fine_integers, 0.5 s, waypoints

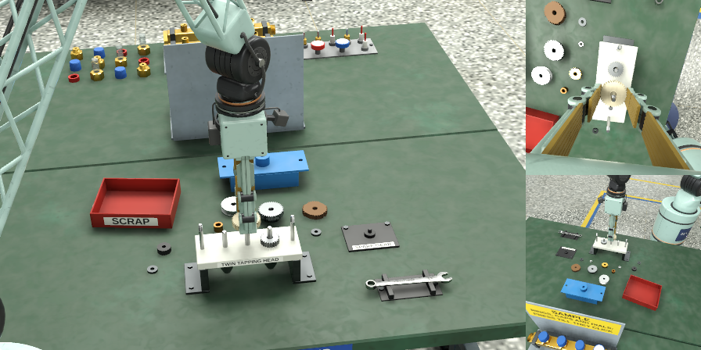R 98 -627 157, -1 1 -100, -79 61 1, 51. Base. Camera -879 233 1137, 60 -56 -57, -69 -72 -3
9819,-62655,15674,13887,-28136,-136,5118,0,0,0

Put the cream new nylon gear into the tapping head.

9856,-62602,10596,13898,-28139,-100,4156,-13,-10,0
